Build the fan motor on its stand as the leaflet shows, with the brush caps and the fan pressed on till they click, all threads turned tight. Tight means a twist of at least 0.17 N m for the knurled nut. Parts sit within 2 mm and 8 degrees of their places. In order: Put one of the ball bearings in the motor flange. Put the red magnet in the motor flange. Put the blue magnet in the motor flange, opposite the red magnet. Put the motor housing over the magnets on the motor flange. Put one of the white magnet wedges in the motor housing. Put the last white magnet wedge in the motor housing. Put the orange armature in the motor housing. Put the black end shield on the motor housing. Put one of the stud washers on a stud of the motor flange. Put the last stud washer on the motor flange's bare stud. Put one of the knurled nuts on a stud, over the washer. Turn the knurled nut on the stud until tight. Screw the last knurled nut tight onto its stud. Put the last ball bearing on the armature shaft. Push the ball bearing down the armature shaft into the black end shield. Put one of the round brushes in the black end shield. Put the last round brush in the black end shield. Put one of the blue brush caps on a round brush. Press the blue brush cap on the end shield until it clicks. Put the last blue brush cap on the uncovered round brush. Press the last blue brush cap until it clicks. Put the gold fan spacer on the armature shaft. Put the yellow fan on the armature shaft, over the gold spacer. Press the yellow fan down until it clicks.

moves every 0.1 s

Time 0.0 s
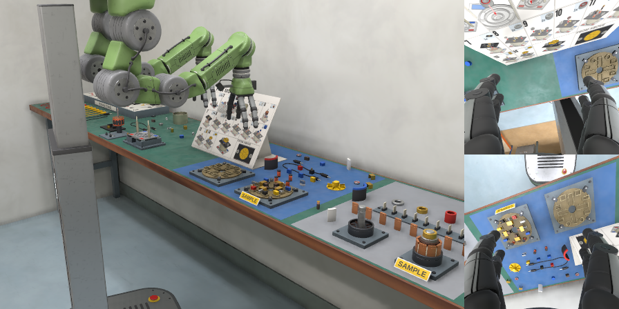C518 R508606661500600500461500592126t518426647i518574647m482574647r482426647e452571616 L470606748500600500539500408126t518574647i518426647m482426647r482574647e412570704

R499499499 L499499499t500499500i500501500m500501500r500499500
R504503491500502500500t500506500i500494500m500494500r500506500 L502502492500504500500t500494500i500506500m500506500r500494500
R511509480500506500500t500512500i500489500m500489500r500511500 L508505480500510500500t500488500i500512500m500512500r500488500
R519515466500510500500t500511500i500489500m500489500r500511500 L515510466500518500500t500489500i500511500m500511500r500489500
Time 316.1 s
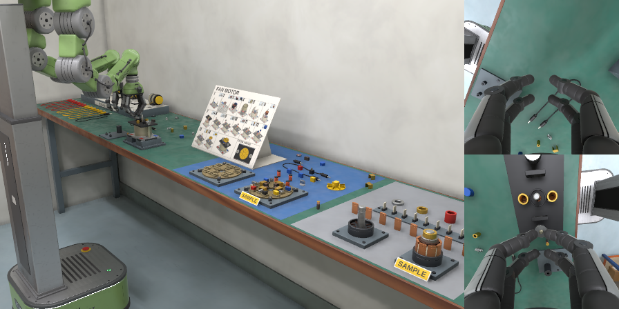C518 R383632811500600499422499437010t518486646i518513646m482512646r482487646e362588740 L346638874500600500532500595023t519519646i518480646m482481646r482519646e304583809

R497503497500483500500r500499500
R499507498500496500500
R502506500500510500500
R503503501500523500500
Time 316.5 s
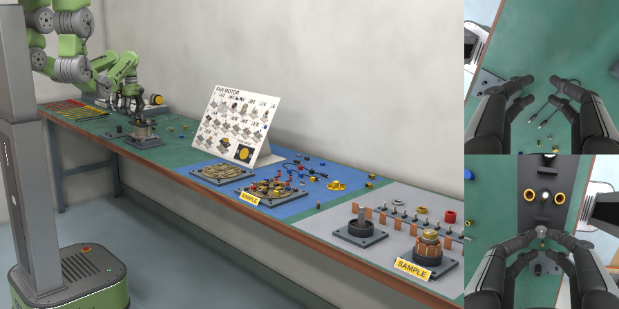C518 R382634811500600499431500428012t518486646i518514647m482514646r482486647e362588739 L346638873500600500532500595023t519519646i518480646m482481646r482519646e304583809

R505503502500538500500
R507503502500549500500
R509503500500554501500
R509503498500555501500t501499501
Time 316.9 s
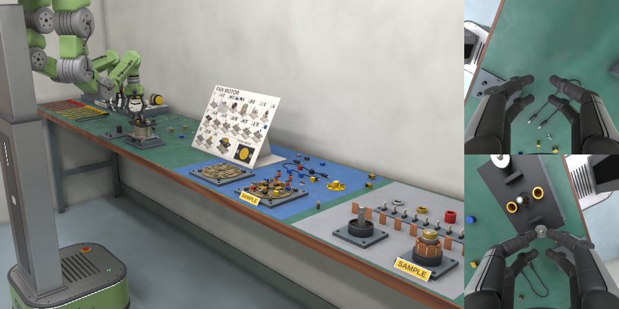C518 R385634813500600499401500485013t518486646i518515647m482514646r482486647e363590741 L346638874500600500532500595023t519519646i518480646m482481646r482519646e304583809

R508502496500555500500
R508502495500555500500i500498499
R507503494500556500500t501500501
R506503492500556500500
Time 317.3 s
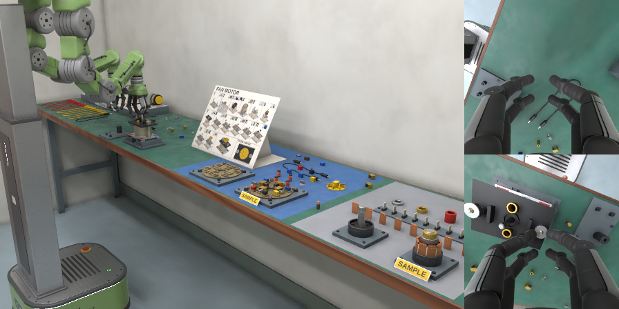C518 R388634812500600500419500559014t518485647i518515647m482514646r482486647e364593742 L346638874500600500532500595023t519519646i518480646m482481646r482519646e304583809

R504502491500555500500
R503503490500553500500i500497500
R500503491500545501500t501501500
R499502493500533500500t500498500i500501500m500503500r500497500
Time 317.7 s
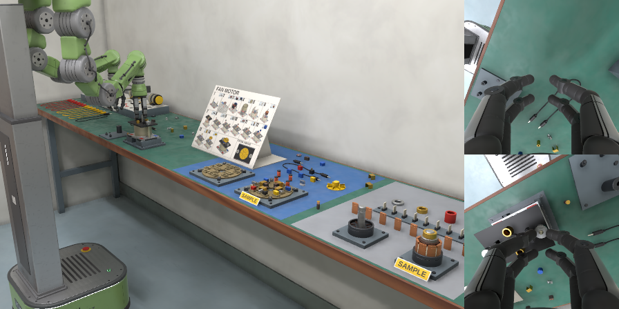C518 R390634809499600500478500598014t519485647i518515647m482514646r482486647e365596741 L346638873500600500532500595023t519519646i518480646m482481646r482519646e304583809

R499499495500519500500t500493500i500506500m500508500r500492500
R499496498500506500500t500493500i500507500m500507500r500493500
R498495500500490500500t500494500i500506500
R495497501501475500500i500503500
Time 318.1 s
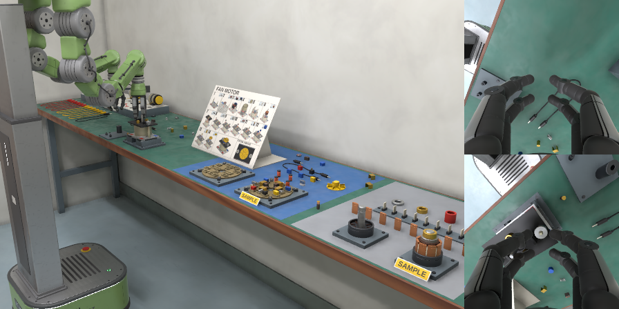C518 R390633808499600500492500600026t519479647i518520647m482520647r482480646e365596740 L346638874500600500532500595023t519519646i518480646m482481646r482519646e304583809

R492499502501459500500t500500499
R490499503500446500500t500502500
R489499503500440500500i500499500
R490500502500439500500t500501500
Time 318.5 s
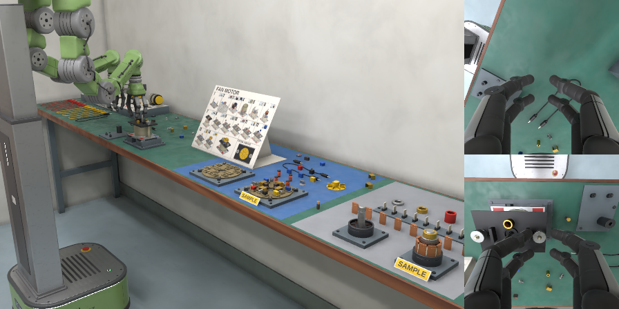C518 R386632810499600500426499567027t519479647i518522647m482521647r482479647e363593740 L346638873500600500532500595023t519519646i518480646m482481646r482519646e304583809

R492500501500439500500
R493500501500439500500
R494500500501439500500
R494500498501439500500
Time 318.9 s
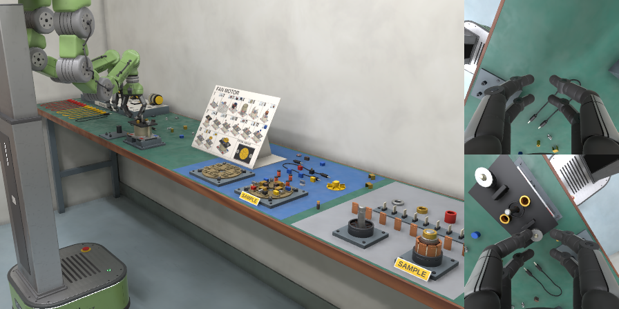C518 R383633811499600499401499485026t519479647i518521647m482521647r482479647e362590739 L346638874500600500532500595023t519519646i518480646m482481646r482519646e304583809

R495499498500439500500
R496500497500441500500
R498500497500452500500
R499500497500465500500
